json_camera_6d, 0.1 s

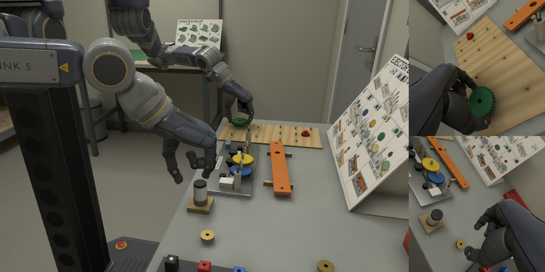R -21 68 545, 2 91 42, 96 -14 25, 20, tips 15 22 124, 15 72 125, 6 43 74, -10 40 66, -21 39 59. L 124 -56 1065, 2 91 41, -97 -8 22, 30, tips 15 -15 124, 15 -77 125, 7 -44 67, -10 -40 59, -21 -39 54. Base. Camera 426, -2 -91 -42
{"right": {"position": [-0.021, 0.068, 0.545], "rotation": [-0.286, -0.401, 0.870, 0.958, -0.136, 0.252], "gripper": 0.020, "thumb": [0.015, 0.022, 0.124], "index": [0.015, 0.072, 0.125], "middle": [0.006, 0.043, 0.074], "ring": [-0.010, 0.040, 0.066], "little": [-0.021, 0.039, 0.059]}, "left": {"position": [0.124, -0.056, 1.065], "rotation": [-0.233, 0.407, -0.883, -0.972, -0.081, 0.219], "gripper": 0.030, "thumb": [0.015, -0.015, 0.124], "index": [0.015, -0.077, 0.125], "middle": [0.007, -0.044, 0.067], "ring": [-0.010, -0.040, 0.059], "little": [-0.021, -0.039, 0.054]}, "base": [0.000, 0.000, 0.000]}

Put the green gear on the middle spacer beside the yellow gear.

{"right": {"position": [-0.022, 0.068, 0.545], "rotation": [-0.286, -0.401, 0.870, 0.958, -0.136, 0.252], "gripper": 0.020, "thumb": [0.015, 0.022, 0.124], "index": [0.015, 0.072, 0.125], "middle": [0.006, 0.043, 0.074], "ring": [-0.010, 0.040, 0.066], "little": [-0.021, 0.039, 0.059]}, "left": {"position": [0.123, -0.077, 1.041], "rotation": [-0.234, 0.407, -0.883, -0.972, -0.081, 0.220], "gripper": 0.016, "thumb": [0.016, -0.031, 0.122], "index": [0.016, -0.063, 0.123], "middle": [0.007, -0.044, 0.065], "ring": [-0.010, -0.040, 0.057], "little": [-0.021, -0.040, 0.052]}, "base": [0.000, 0.000, 0.000]}
